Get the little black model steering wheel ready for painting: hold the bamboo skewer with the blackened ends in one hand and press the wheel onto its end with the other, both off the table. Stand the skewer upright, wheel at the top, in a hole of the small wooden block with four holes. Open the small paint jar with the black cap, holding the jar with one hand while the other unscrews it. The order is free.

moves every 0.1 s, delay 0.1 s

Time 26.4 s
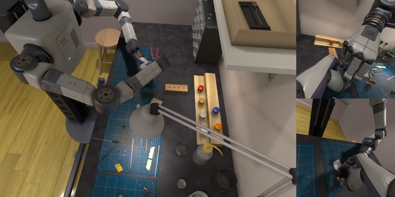C556 R497708424501600500428501570027t515527624i524569625m506569625r490543556l478542551e459654351 L498715427489555417401500513013t514473624i515434625m507455563r490457556l478458551e451676547

R500498501499443501500 L499499500500505500500
R500499501499447501500e507489550 L500500500500504500500
R500499501499453501500 L501500500500504500500
R500499500499462501500 L500500500500503500500
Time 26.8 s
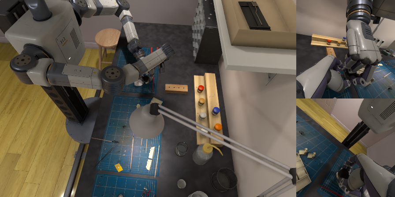C556 R497708424501600501400501497027t515527624i524569625m506569625r490543556l478542551e464650373 L497715427484554418402500519013t514473624i515434625m507455563r490457556l478458551e454673547

R500499500499473500500 L500499500500502499500
R499499500499484500500
R500497500499493500500
R500497500
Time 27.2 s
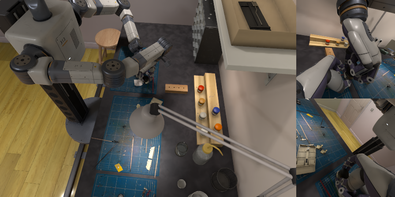C556 R497708424500600500407500463027t515527624i524568625m506569625r490543556l478542551e464648381 L497715427482555418402500522013t514473624i515434625m507455563r490457556l478458551e455671547

R500497500
R500498500
hold
hold
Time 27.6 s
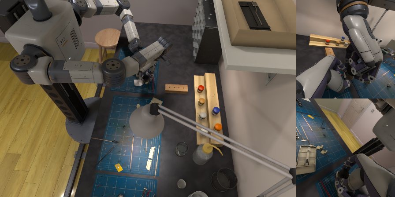C556 R497707424500600500407500463027t515527624i524568625m506569625r490543556l478542551e464648381 L497715427482555418402500522013t512473624i515434625m507455563r490457556l478458551e455671547

R500497500500509500500 Lt507462483
R500494500500519500500e499498489
R498492498501530500500e501499479
R496491496501538500500e499501466
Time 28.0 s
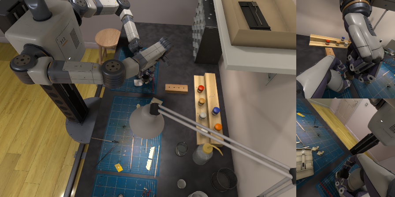C556 R497705424500600500402500480027t515527624i524568625m506569625r490543556l478542551e464647380 L497715427482555418402500522013t513473624i515434625m507455563r490457556l478458551e455671547

R493494491500543500500e495507453
R489500487500543500500e490508443
R484507483501543500500
R482512480501543500500 L501500500
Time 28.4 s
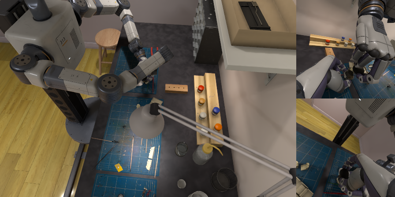C556 R494704420501600499408501540027t515527624i524568625m506569625r490543556l478542551e462649361 L498715427482555418402500522013t513473624i515434625m507455563r490457556l478458551e455671547

R481515478501543501500 L504500500500498500500
R480517478501544501500e465510438 L509500502500496500500
R480517479501543500500e462505443 L517500503500492500500
R480516479500543500500e459504448 L526501505500488500500
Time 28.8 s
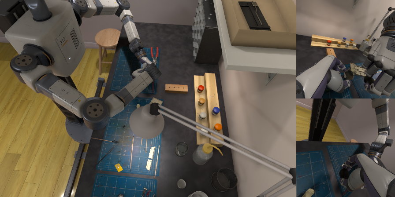C556 R486710411500600500450500586027t515527624i524568625m506569625r490543556l478542551e451654335 L500715427485555418402500518013t513473624i515434625m507455563r490457556l478458551e454672547

R479517478500543500500e457503453 L533502506500485500500t507460482i508540480
R481516478500543500500e459497460 L538501506500483500500
R481516479501542500500e461494466 L539501506500482500500
R481515480501542500500e461499471 L540501507500481500500
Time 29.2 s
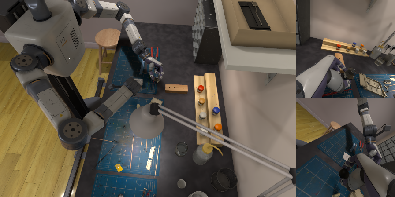C556 R478717402500600499510501599027t515527624i524568625m506569625r490543556l478542551e434655315 L516715430504555416400500496013t513473624i515434625m507455563r490457556l478458551e454678544

R481515481501541500500e459515478 L540501507500481500500
R481516481500543500500e459526484 L541502506500481500500
R484516482500544500500 L541502506500481500500
R489516486500544500500 L541501506500481500500
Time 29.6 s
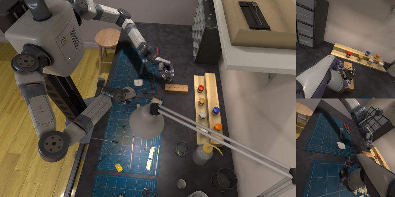C556 R470724394500600500565500576027t515527624i524568625m506569625r490543556l478542551e417659305 L533716433526555420405500469013t513473624i515434625m507455563r490457556l478458551e455685536

R494515491500543500500 L541501506500481500500e511512472
R498515495499543499500 L542501505500481500500e513510469
R500514498499536499500 L542501505500481499500e514508466
R501512500500527500500 L542501505500481499500e514507464
